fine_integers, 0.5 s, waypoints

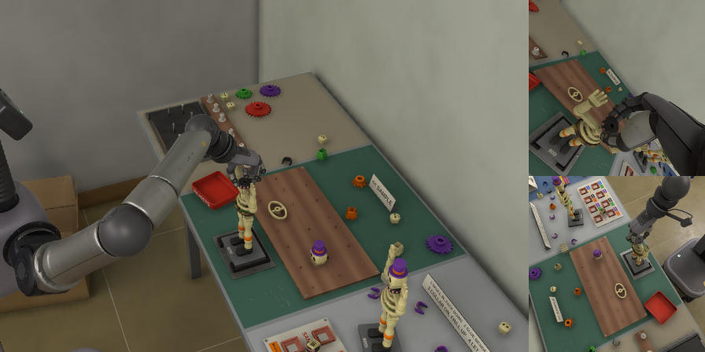R 532 -178 225, 0 0 -100, 98 -19 0, 24, tips 13 20 104, 20 56 105, 5 57 105, -9 34 51. Base. Camera -83 -1155 1245, 43 62 -66, 83 -56 1
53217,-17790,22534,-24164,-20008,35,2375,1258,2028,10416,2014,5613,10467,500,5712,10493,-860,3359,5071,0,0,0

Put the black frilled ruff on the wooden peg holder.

56045,-23025,28549,-24158,-20006,31,865,1295,2983,10189,1935,5280,10420,458,5168,10328,-861,3499,4762,0,1,-1
